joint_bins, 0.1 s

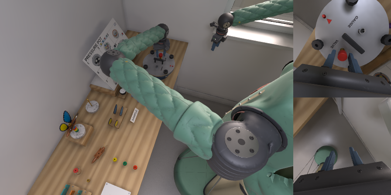R joints 91 76 -115 121 -103 69 40, 587 -445 177, 0 1 -100, 13 -99 -1, 45. L joints 84 11 -108 80 87 -70 -138, 804 -128 137, 0 0 -100, 49 87 0, 40. Torso joints 837. Base. Camera 125 475 1073, 42 -28 -86, -61 -79 -4

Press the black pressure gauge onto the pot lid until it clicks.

128 128 128 128 128 128 128 105 128 128 128 128 128 128 128 93 128 128 128 128
